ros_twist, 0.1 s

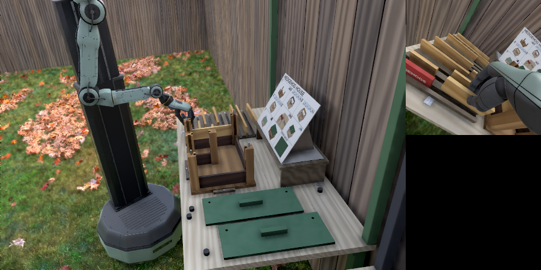R 214 334 89, 4 6 -100, 51 86 7, 6, tips 20 44 148, 30 69 150, 8 69 150, -13 49 74. Base. Camera 1602 -486 897, -72 48 -49, 60 80 -9

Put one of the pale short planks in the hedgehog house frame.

twist: {linear: {x: 0.060, y: 0.001, z: 0.229}, angular: {x: 0.00, y: 0.00, z: 0.00}}
gripper: {position: 0.000}
thumb: {thumb_x: 0.000, thumb_y: 0.000, thumb_z: 0.000}
index: {index_x: 0.000, index_y: 0.000, index_z: 0.000}
middle: {middle_x: 0.000, middle_y: 0.000, middle_z: 0.000}
ring: {ring_x: 0.000, ring_y: 0.000, ring_z: -0.018}
cmd_vel: {linear: {x: 0.000, y: 0.000}, angular: {z: 0.00}}
